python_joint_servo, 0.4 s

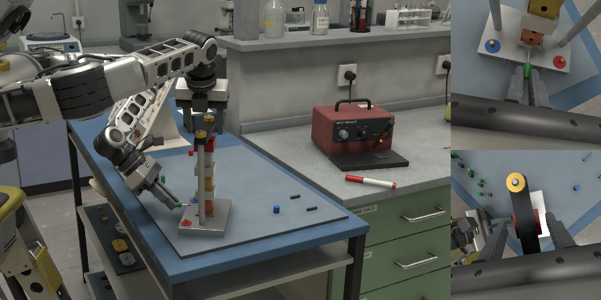R joints 103 9 -91 69 -68 77 -28, 503 64 247, 1 37 -93, 100 -4 -1, 60. L joints 88 26 -118 126 -154 82 115, 420 66 54, 69 -4 -72, -4 -100 2, 10. Torso joints 435. Base. Camera 627 -1059 607, -6 94 -34, 100 7 0
right.servo_j([1.799, 0.164, -1.580, 1.196, -1.185, 1.342, -0.495])
right.gripper.move(0.060)
left.servo_j([1.530, 0.449, -2.065, 2.199, -2.680, 1.428, 2.002])
left.gripper.move(0.010)
torso.move(0.435)
base.move(0.000, 0.000, 0.000)

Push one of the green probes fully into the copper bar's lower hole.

right.servo_j([1.760, 0.174, -1.600, 1.222, -1.213, 1.300, -0.492])
left.gripper.move(0.006)
